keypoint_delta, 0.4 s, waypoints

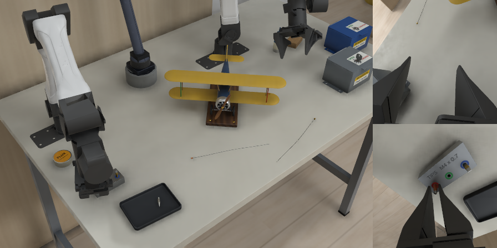R -215 829 725, 1 100 -1, 98 -1 18, 13. L 328 757 1185, 1 68 -74, -83 42 37, 75. Camera 1665, 0 66 75, 100 0 0

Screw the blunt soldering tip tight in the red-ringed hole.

R501500500508500502491501498 L500500500
